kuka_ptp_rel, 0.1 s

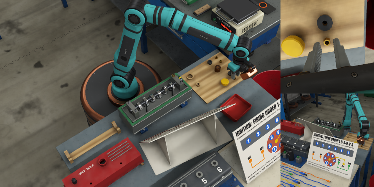R joints -32 10 95 0 75 34, 645 368 40, 0 0 -100, 3 100 0, 24. Camera 1324 -681 1553, -49 31 -81, 61 79 -7

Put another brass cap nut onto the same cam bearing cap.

PTP_REL {A1 0.00, A2 0.09, A3 0.37, A4 0.00, A5 -0.46, A6 0.00}
